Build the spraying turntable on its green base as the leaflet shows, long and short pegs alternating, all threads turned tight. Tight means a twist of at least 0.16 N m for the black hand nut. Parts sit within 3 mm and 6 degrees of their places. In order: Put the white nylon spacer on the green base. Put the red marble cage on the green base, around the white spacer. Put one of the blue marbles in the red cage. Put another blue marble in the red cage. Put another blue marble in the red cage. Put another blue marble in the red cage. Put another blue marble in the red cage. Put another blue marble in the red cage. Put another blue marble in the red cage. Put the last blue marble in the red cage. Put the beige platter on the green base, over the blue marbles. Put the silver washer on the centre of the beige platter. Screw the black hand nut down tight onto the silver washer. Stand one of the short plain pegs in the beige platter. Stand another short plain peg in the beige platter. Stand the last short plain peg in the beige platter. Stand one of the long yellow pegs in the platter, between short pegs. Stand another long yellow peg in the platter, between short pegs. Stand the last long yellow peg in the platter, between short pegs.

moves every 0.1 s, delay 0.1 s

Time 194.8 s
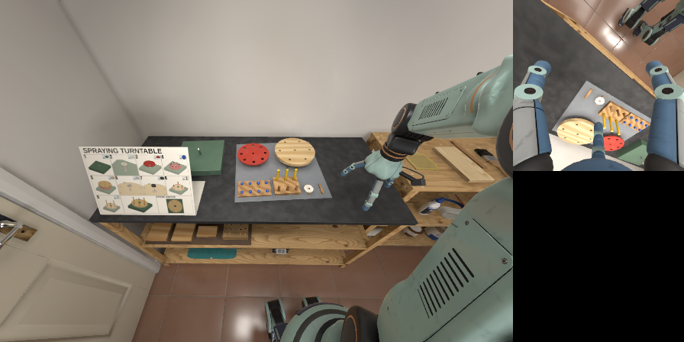C548 R590615334499600499401499485142t500418647i571541647m429541647e557509266

hold
B500501500
B501504499
B503508498
B505512497
B506516496
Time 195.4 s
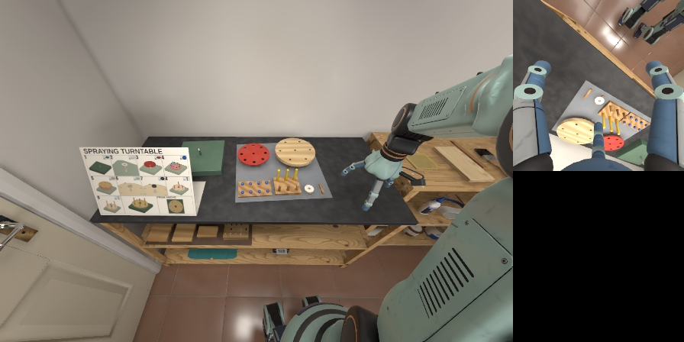C548 R590615334499600500401499485142t500418647i571541647m429541647e556509266

B507519495
B509522494
B510525493
B511529492
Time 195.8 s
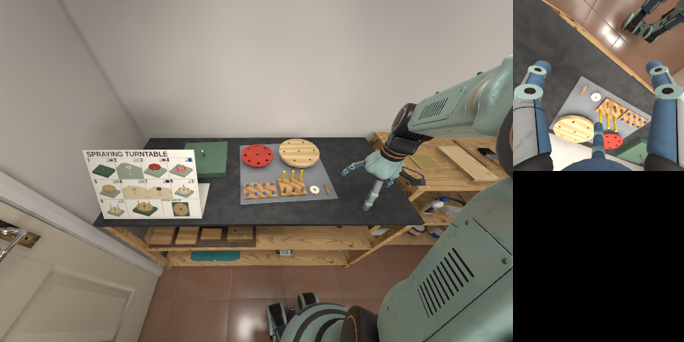C548 R590615334499600500401499485142t500418647i571541647m429541647e557509266

B512531492
B513533491
B514535491
B514536490
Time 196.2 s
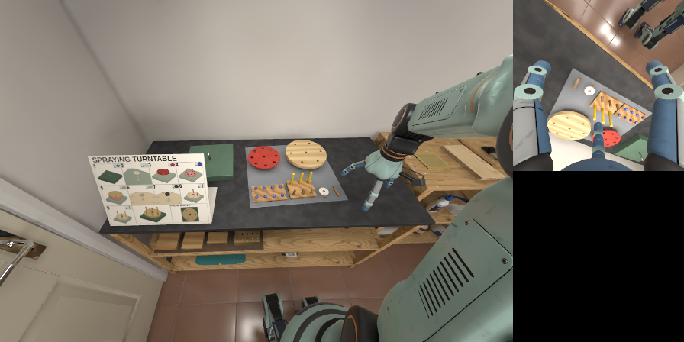C548 R590615334499600500401499485142t500418647i571541647m429541647e557509266

B514537490
B514538490
B515538490
B515538490
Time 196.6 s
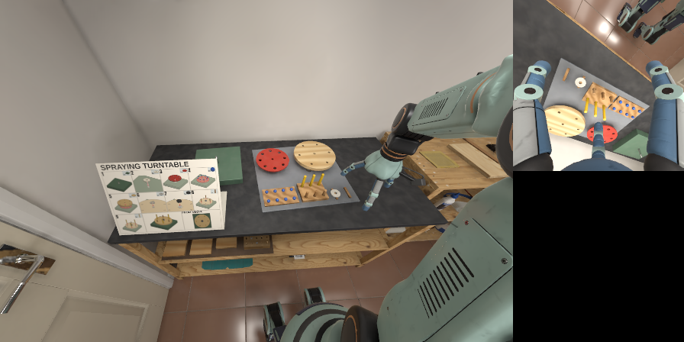C548 R590615334499600499401499485142t500418647i571541647m429541647e557509266

B514537490
B514536490
B514535491
B513533491
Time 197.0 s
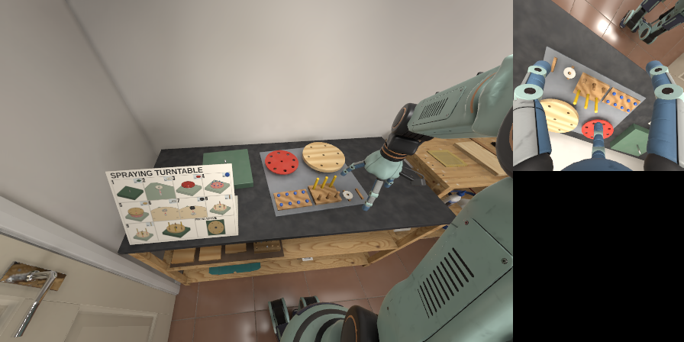C548 R590615334499600499401499485142t500418647i571541647m429541647e557509266

B512531492
B511529492
B509525493
B508522494
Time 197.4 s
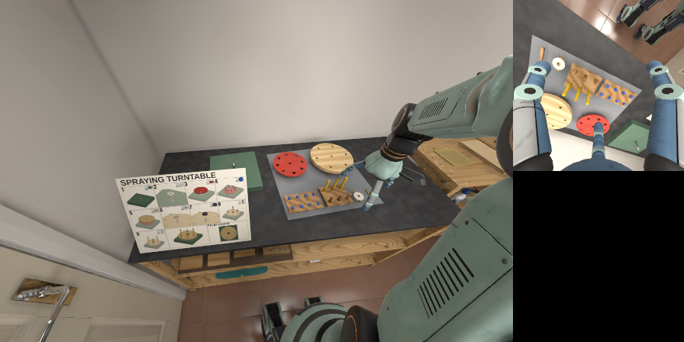C548 R590615334499600499401499485142t500418647i571541647m429541647e557509265

B507519495
B506515496
B505512497
B503508498
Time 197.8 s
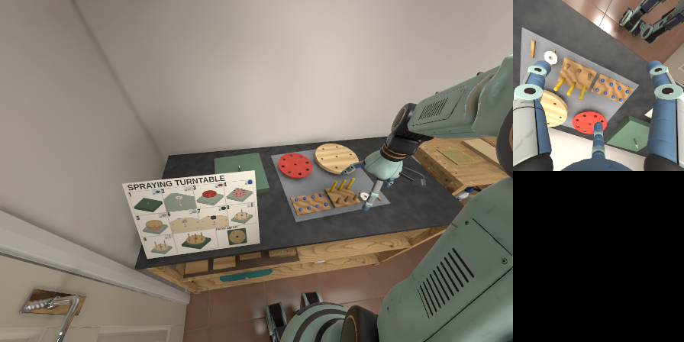C548 R590615334499600499401499485142t500418647i571541647m429541647e557509265

hold
hold
hold
hold
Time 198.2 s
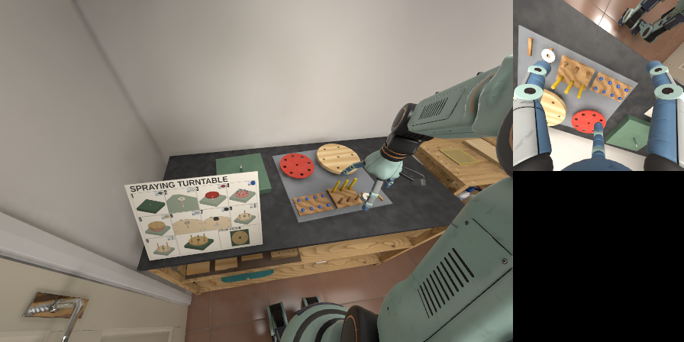C548 R590615334499600499401499485142t500418647i571541647m429541647e557509266

hold
hold
hold
hold
hold
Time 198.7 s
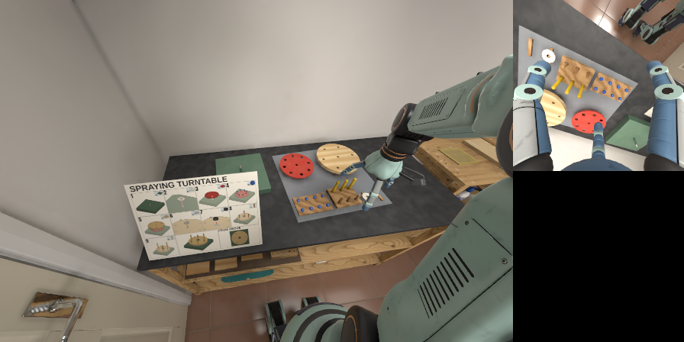C548 R590615334499600499401499485142t500418647i571541647m429541647e557509266

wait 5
R500494500
R503488502t500505500i495497500m505497500
R516490510t500512500i490494500m510494500
R530496519t500511500i490494500m510494500
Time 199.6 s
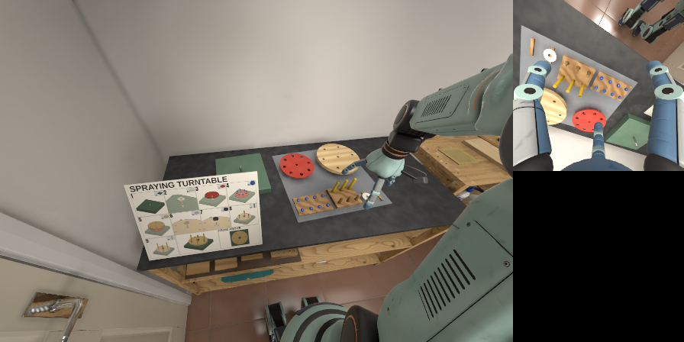C548 R591613334499600500401499485142t500419647i570540647m430540647e557509265

R540499526t500509499i491495499m509495499
R545501529t500506500i491495500m509495500
R544508528501500499500t500505500i490495500m510495500
R542516527t500506500i490494500m510494500
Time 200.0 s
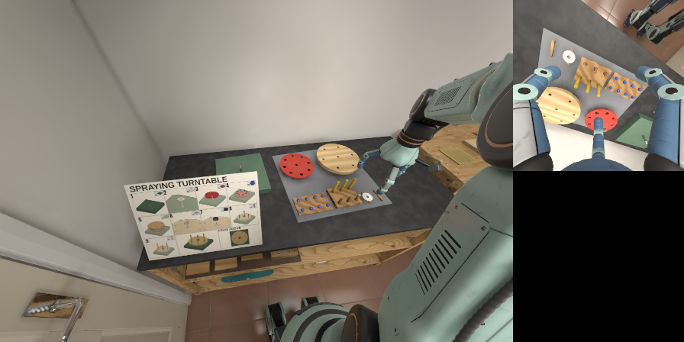C548 R606612344499600499401499485116t500433647i557533647m443533647e565515276

R534526522t500507500i490494500m510494500
R525534516t500508500i490494500m510494500
R517539511t500508500i490494499m510494499
R511539507t500508500i490494495m510494495
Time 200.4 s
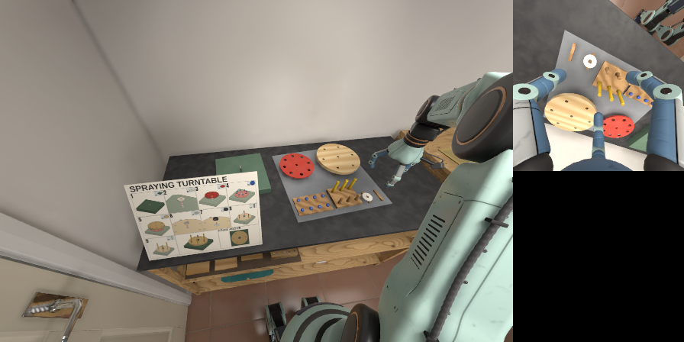C548 R621622354499600499401499485092t500441647i545526647m455526647e577525288

R507539505t500509500i490494491m510494491
R504539503t500509500i495497494m505497494
R502539502t500511495i496498494m504498494
R502537501t500512491i497498495m503499495
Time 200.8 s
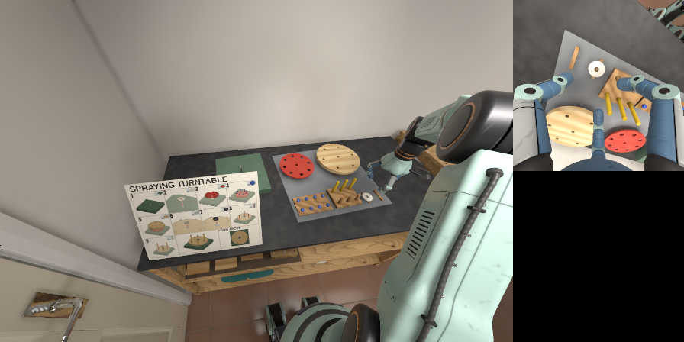C548 R625640356499600500401499485066t500452647i532519639m468518639e582533295

R501529500t500510490i499499498m501499498
R500519500t500510498i491495496m509495496
R500509500t500498502i500500499m500500499
Rt500500499
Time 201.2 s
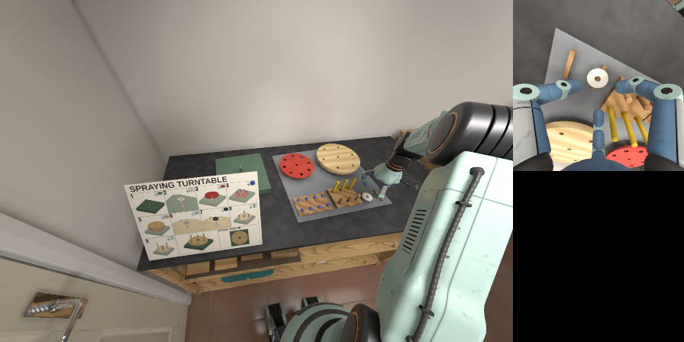C548 R626652357500600500401500485051t500466638i529516635m471517635e585538299

Rt500505494i496498498m504498498
Rt500515490i485492493m515491493
Rt500499498i502501501m498501501
hold
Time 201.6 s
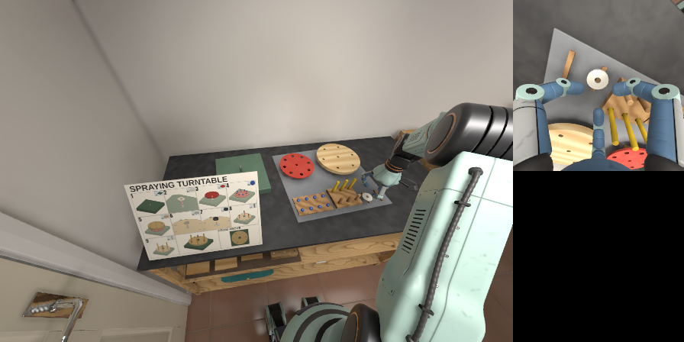C548 R626653357500600500401500485038t500472634i523513632m477513632e585539299

Rt500492503
hold
R500501500
R500505500
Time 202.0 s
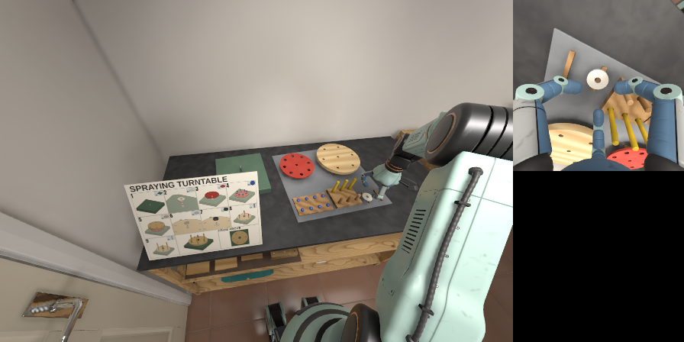C548 R626653357500600500401500485051t500466635i529517635m471517635e585538299

R500510500
R501517501500500499500
R501523501
R501523501
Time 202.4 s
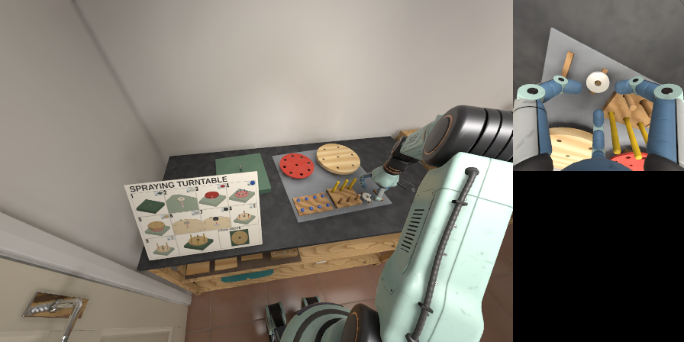C548 R626657357500600500401500485052t500466635i529517635m470517635e585541300

R500518500
R500514500
R500510500t500506498i496498498m504498498
R500506500
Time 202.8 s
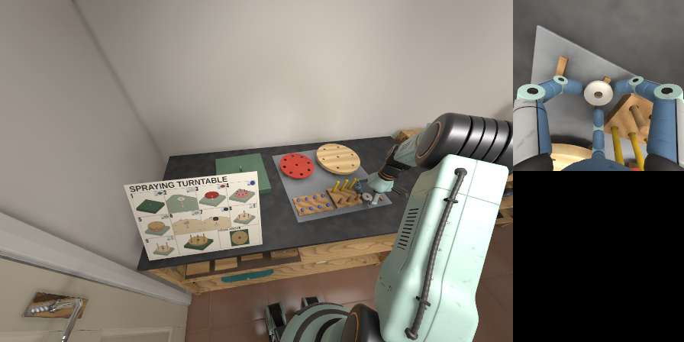C548 R626666357501600500401501485052t500466635i529517635m470517635e587545303

R500503500t500505498i496498498m504498498
R500502500t500501499m503498499
Ri495497499m505497499
R500500500m501500500
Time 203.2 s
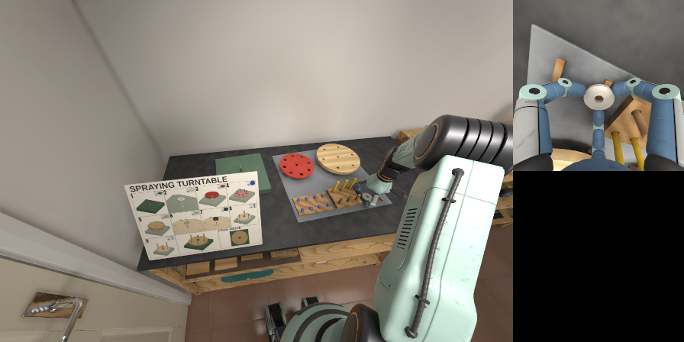C548 R626668357501600500401501485043t500472633i526515633m474515633e588546304

Rm505497499
R500499500t500503498i494497497m507496497
R500495500t500505497i492496496m510494495
R500490500m509494496
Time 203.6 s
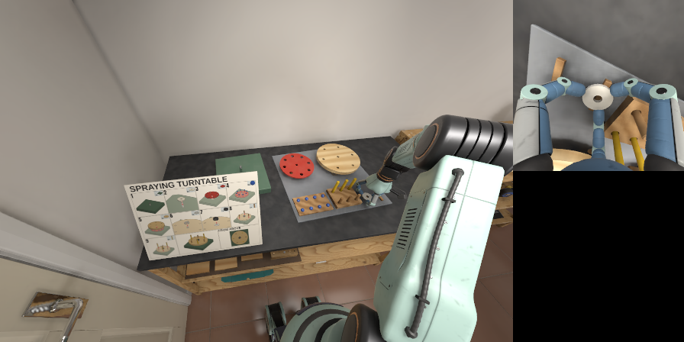C548 R626668357501600500401501485040t500471633i524513633m476514633e588546304

R500483500
R500475500
R500463500t500504499
R498453500
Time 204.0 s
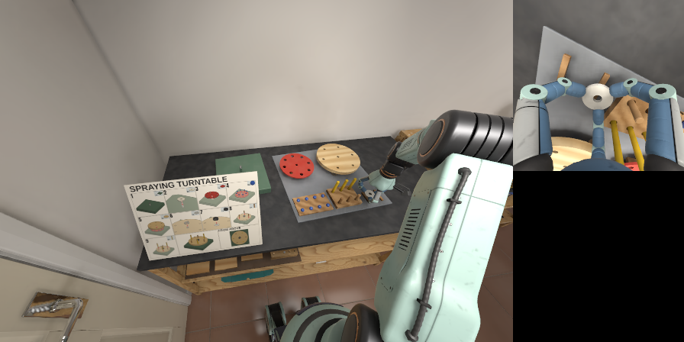C548 R626660357501600500401501485038t500472632i523512632m477513633e586542301

R488451502
R477455505499499500500
R464467508
R453480511500499501500
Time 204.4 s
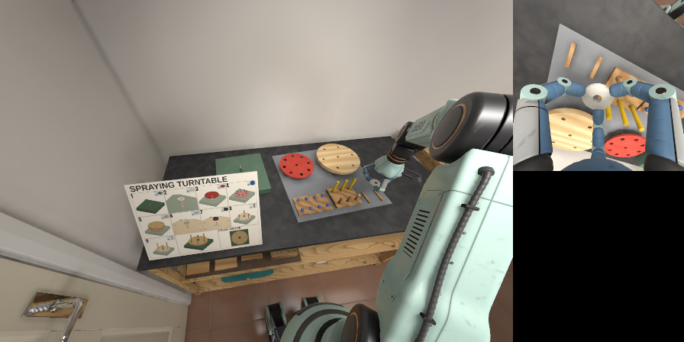C548 R621640358501600500401501485038t500471633i523512632m477513633e579532295

R448491513500498501500
R448497513
R447500512
R446500513500498501500
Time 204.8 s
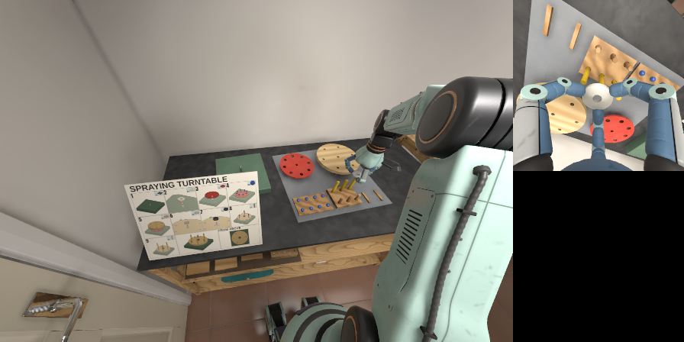C548 R599635363501600500401501483038t500471633i523512632m477513633e569527294

R446500513
R448501512500499501500
R448501512500498500500t500505498m507495496
R447500513
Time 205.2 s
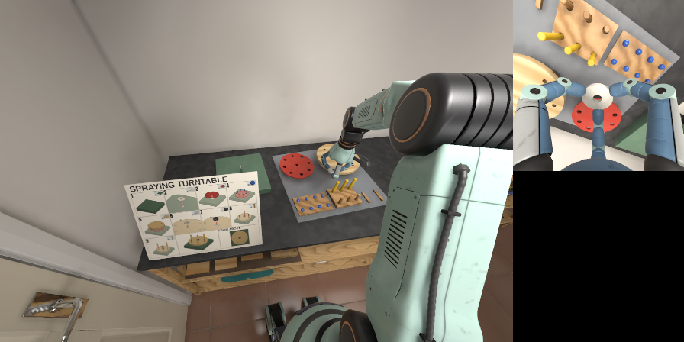C548 R576635368501600500402501481038t500471633i523512632m477513633e559526295

R447500513500499501500
R447500513500499501500
R447501512500498501500
R447500512
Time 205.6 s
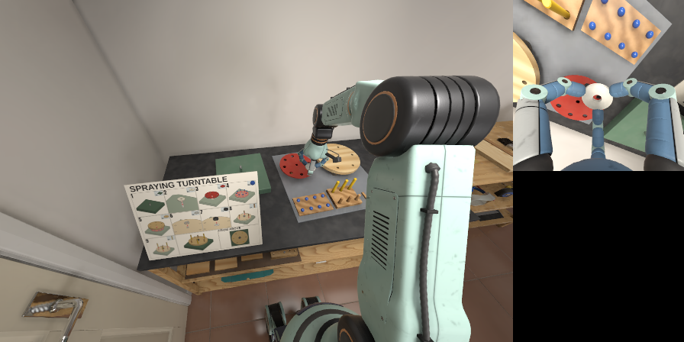C548 R552635374501600499402501479038t500471633i523512632m477512633e550528298

R447500513500499501500
R447500513500498501500
R447501513
R448500512501499501500
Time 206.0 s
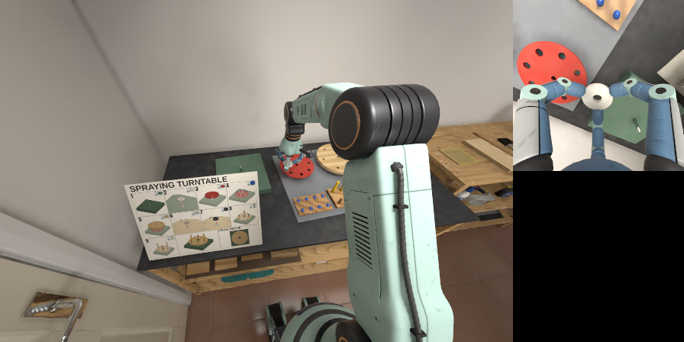C548 R529635379501600499403501476038t500471633i523512632m477512633e540533302

R447500512501498501500
R447500512
R446501513500499500500
R447501513500498500500
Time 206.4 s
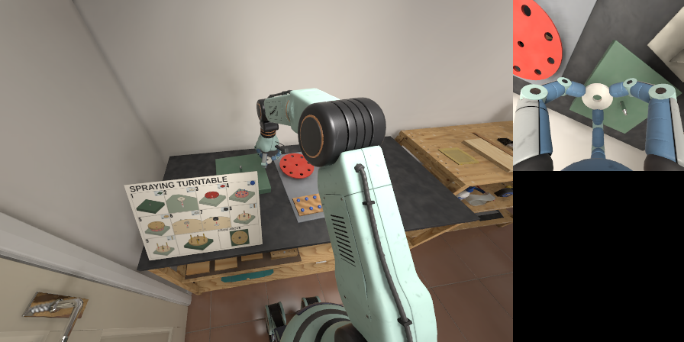C548 R505635384501600500403501474038t500471633i523512632m477512633e530541306

R451501512
R458500510500499501500
R469500507
R481501505
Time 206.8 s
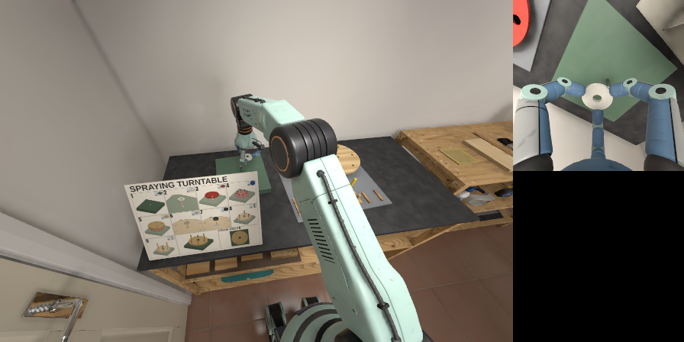C548 R484635389501600499404501472038t500471633i523512632m477512633e519554311

R491500502
hold
hold
hold
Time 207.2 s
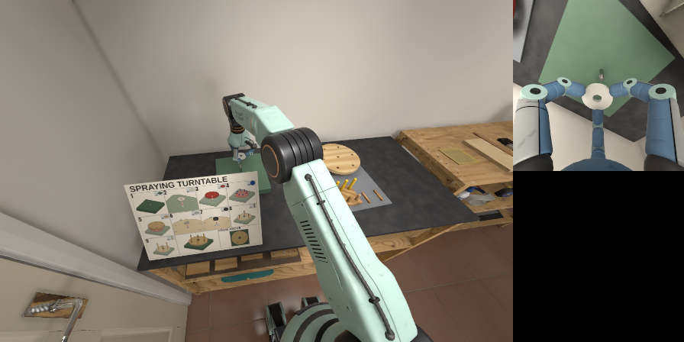C548 R479635390501600499404500472038t500471633i523512632m477512633e516558313

hold
R499506500
R498512498i494497497m507494496
R496521497501500500500
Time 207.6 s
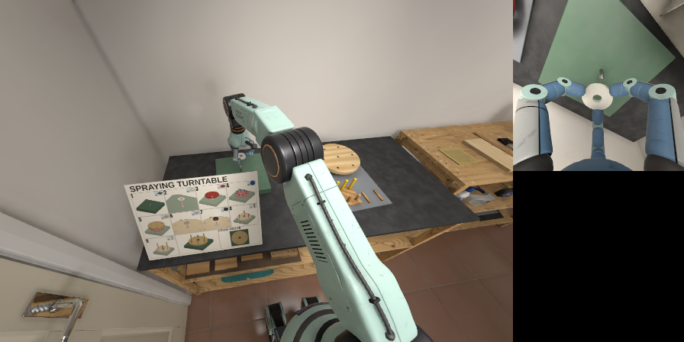C548 R479636390500600499404500472038t500471633i523512632m477512633e516559313

R496526497
R497526498t500504498i496498499m505497497
R499522500500500501500
R500517500
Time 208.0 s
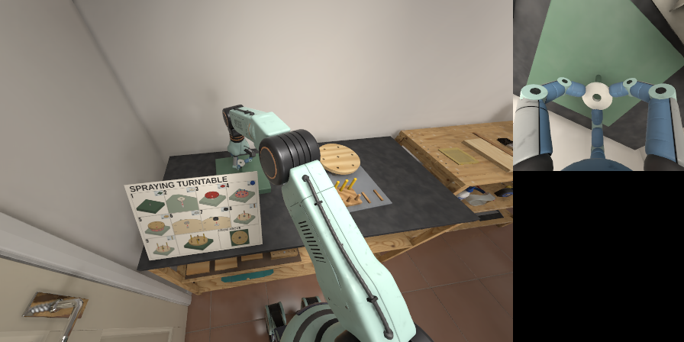C548 R477646389501600500404501472038t500471633i523511632m477511632e515560313

R500512500i495498498m505497498
R500506500
hold
hold
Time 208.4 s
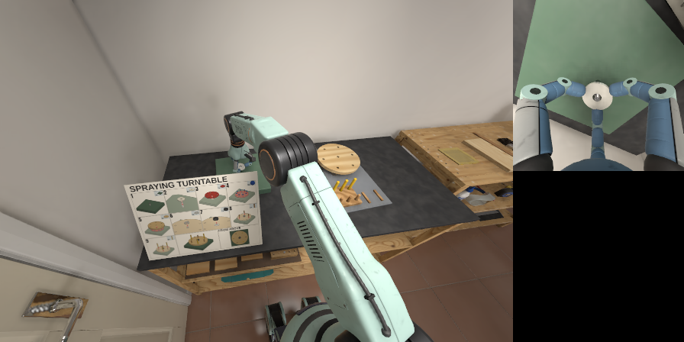C548 R477651389500600500404500472038t500471633i524512633m477511632e515563314

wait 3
R500501500
R500504500
R500507500
R500513500
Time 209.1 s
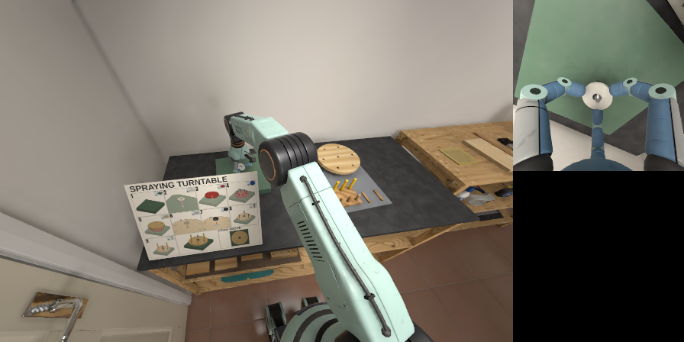C548 R477652389500600500404500472038t500471633i524512633m477511632e515563314

R500517500
R501516500
R501511500
R500506500
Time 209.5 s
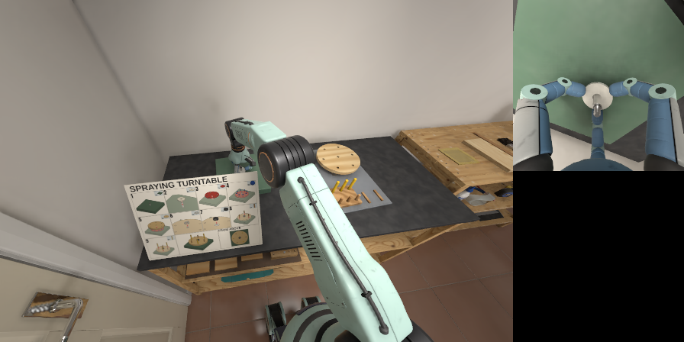C548 R477658389500600500404500472038t500472633i524512633m477511632e514565315

hold
Rm505498499
hold
hold
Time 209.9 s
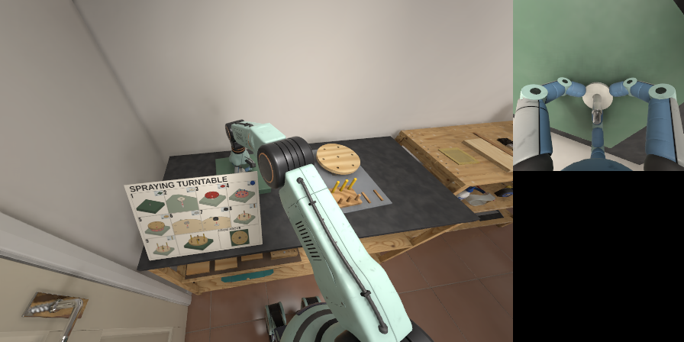C548 R477660389500600500404500472038t500472633i524512633m477512633e514566315

Rt500502499i497499499m503498499
Rt500499500i499500500m500500499
Rt500498500i502501500m498501499
Rt500496500i504502500m496502499
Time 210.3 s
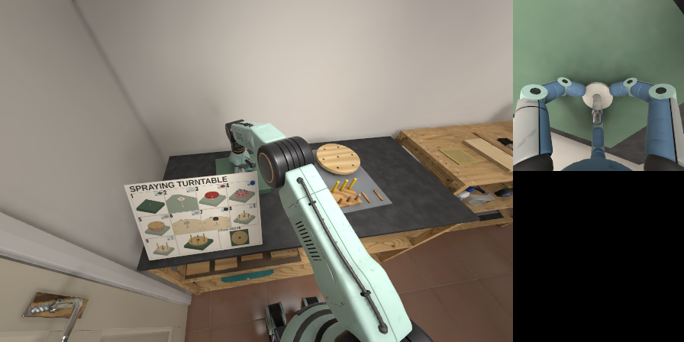C548 R477660389500600500404500472039t500471633i524512633m476512633e514566315

Rt500495502i506504502m494504502
Ri505504501m496503502
Ri502503501
Rm500501500
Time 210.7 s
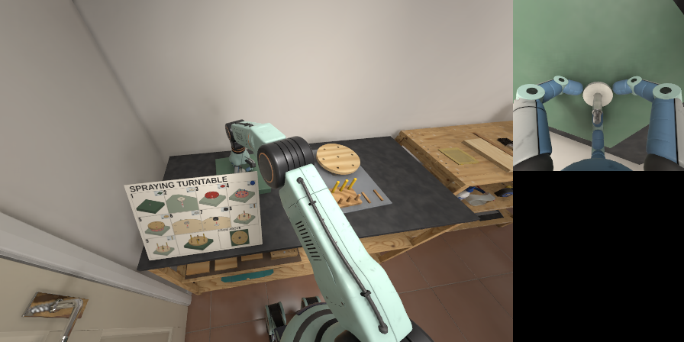C548 R477660389500600500404500472050t500467634i529515634m471515634e514566315

Rm500501500
Rt500501500
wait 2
R500493500
R501486500
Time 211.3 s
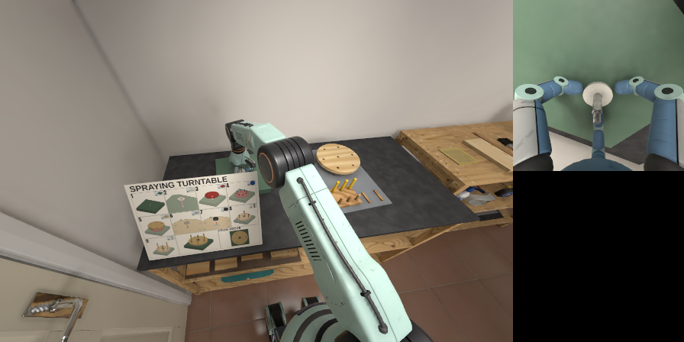C548 R477660389500600500404500472051t500467634i529517634m471517634e514566315

R507475501
R516468503500502500500t500498502i505503507m495503507
R531474506500505500500t500488511i515509512m485509512
R544489509500507500500t500474511i523513510m479512510
